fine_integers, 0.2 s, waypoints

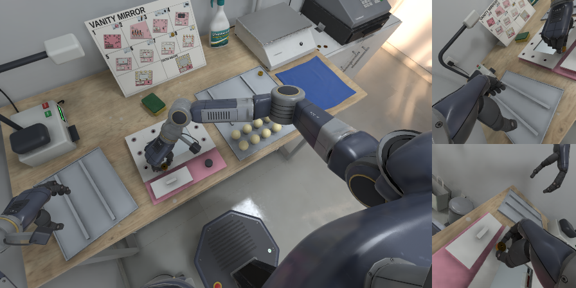R 445 139 930, -2 2 -100, -18 98 3, 9, tips 16 31 124, 15 64 125, 6 45 63, -10 43 56, -22 42 51. L 417 421 1043, 0 0 -100, -94 33 0, 74, tips 15 -2 125, 21 -91 126, 4 -91 125, -13 -92 122, -28 -94 108. Base. Camera 153 118 1611, 37 -24 -90, -49 -87 3
44467,13936,92973,2765,-31086,-386,863,1616,3069,12449,1542,6408,12495,649,4455,6282,-998,4301,5613,-2203,4163,5069,41660,42150,104271,-18130,25650,-73,7440,1524,-203,12456,2116,-9144,12557,414,-9142,12526,-1278,-9161,12160,-2783,-9368,10760,0,0,0

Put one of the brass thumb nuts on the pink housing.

44459,13962,92674,2750,-31113,-338,0,1699,4110,12188,1730,5376,12177,649,4459,6277,-1008,4322,5608,-2172,4163,5060,41653,42158,104271,-18128,25646,-64,7474,1508,-259,12452,2110,-9073,12551,420,-9078,12525,-1274,-9157,12158,-2783,-9381,10769,-5,-2,0
